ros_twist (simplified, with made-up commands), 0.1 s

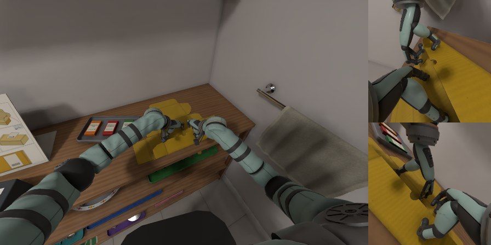R 513 -163 891, 20 6 -98, 93 29 21, 22, tips 14 16 89, 13 66 91, 5 37 62. L 538 -79 872, 16 4 -99, -38 93 -2, 81, tips 12 10 102, 18 -89 104, 3 -91 105. Base. Head -13 43. Camera 106 -19 1421, 66 -17 -73, -23 -97 2

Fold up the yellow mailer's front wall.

right_twist: {linear: {x: -0.010, y: -0.006, z: 0.020}, angular: {x: 0.00, y: 0.00, z: 0.00}}
right_gripper: {position: 0.025}
right_thumb: {thumb_x: 0.000, thumb_y: 0.000, thumb_z: 0.000}
right_index: {index_x: 0.000, index_y: 0.000, index_z: 0.000}
right_middle: {middle_x: 0.000, middle_y: 0.000, middle_z: 0.000}
left_twist: {linear: {x: 0.000, y: 0.000, z: 0.000}, angular: {x: 0.00, y: 0.00, z: 0.00}}
left_gripper: {position: 0.073}
left_thumb: {thumb_x: 0.000, thumb_y: 0.000, thumb_z: 0.000}
left_index: {index_x: 0.000, index_y: 0.000, index_z: 0.000}
left_middle: {middle_x: 0.000, middle_y: 0.000, middle_z: 0.000}
cmd_vel: {linear: {x: 0.000, y: 0.000}, angular: {z: 0.00}}
head: {pan: 0.00, tilt: 0.00}
